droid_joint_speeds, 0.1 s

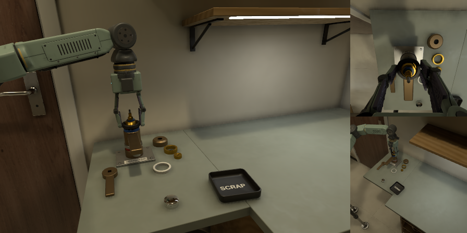R joints -38 105 78 96 74 100 -75, 722 -104 127, 0 0 -100, 25 -97 0, 54. Torso joints 581. Camera 86 -233 339, 95 -1 -31, -3 -100 -4

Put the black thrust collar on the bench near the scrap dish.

[0.12, 0.32, -0.24, -0.32, -0.29, 0.28, 0.04, 0.59, 0.000]
